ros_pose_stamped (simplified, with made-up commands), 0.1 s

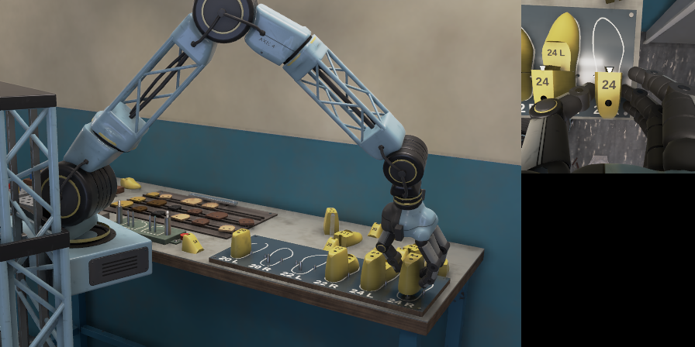R 622 -478 81, 34 10 -93, 28 -96 0, 31, tips 0 -28 175, 30 38 178, 0 26 180, -30 38 178. Base. Camera -521 -1236 594, 65 72 -23, 75 -66 3
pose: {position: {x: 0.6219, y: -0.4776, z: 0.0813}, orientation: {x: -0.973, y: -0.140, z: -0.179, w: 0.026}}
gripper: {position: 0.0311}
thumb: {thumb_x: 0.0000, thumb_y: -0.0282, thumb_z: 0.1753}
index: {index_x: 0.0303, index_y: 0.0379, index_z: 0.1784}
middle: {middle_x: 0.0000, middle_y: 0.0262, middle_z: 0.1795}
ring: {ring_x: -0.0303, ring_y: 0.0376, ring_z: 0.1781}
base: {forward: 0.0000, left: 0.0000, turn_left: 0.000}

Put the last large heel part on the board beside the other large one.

pose: {position: {x: 0.6217, y: -0.4773, z: 0.0715}, orientation: {x: -0.973, y: -0.141, z: -0.179, w: 0.026}}
gripper: {position: 0.0162}
thumb: {thumb_x: 0.0000, thumb_y: -0.0166, thumb_z: 0.1716}
index: {index_x: 0.0303, index_y: 0.0377, index_z: 0.1784}
middle: {middle_x: 0.0000, middle_y: 0.0100, middle_z: 0.1742}
ring: {ring_x: -0.0303, ring_y: 0.0380, ring_z: 0.1781}
